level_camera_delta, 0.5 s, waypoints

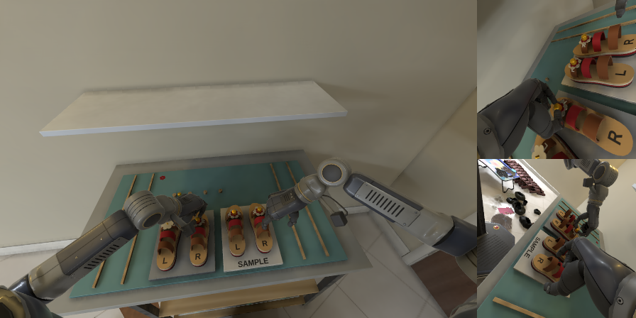R 119 531 278, 0 100 0, -99 0 -12, 43, tips 15 7 125, 15 87 125, 7 43 74, -10 40 66, -22 39 59. L -141 581 322, 1 100 0, -53 0 -85, 4, tips 17 -33 107, 18 -60 108, 7 -43 74, -10 -40 66, -21 -39 60. Base. Camera 670, 0 68 73, 100 0 0

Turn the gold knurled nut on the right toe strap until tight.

R501500500501500500501t500499500m500500500r500500500l500500500 L499501501500489501497t501496497i501504497m500500497r500500497l501500498 B500500500
